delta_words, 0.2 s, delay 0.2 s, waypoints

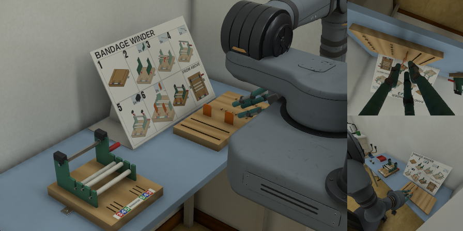R 201 673 1233, -64 58 50, 8 71 -70, 27. Base. Camera 766, 0 49 87, 100 0 0

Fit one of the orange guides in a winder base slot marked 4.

R left 11 down 16 away 8 B500500500
